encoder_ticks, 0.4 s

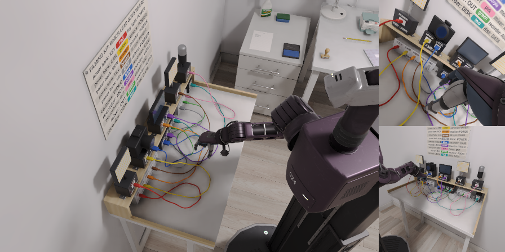R joints -44 12 32 126 7 -50 41, 229 -401 918, 17 -3 -98, 66 -74 14, 32, tips 21 8 107, 16 69 108, 5 35 59, -8 32 53, -18 32 47. Torso joints 823. Base. Camera 556 296 2048, -22 -58 -78, -93 36 0
1550,2186,2409,3485,2126,1477,2520,32,21,8,107,16,69,108,5,35,59,-8,32,53,-18,32,47,823,0,0,2048

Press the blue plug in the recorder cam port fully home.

1550,2186,2410,3485,2126,1477,2520,61,13,-11,103,13,88,104,5,37,63,-8,33,54,-17,32,49,823,0,0,2048
